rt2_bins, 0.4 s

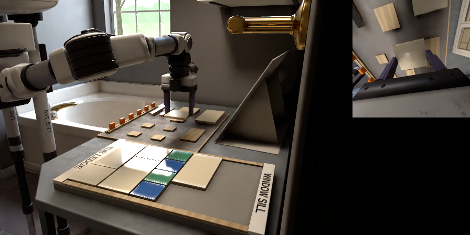R 552 396 77, -1 0 -100, 98 21 -1, 75. Base. Camera 1070 -339 339, -56 77 -30, 81 58 0

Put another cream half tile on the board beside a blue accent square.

0 171 68 129 128 130 128 103 128 128 128
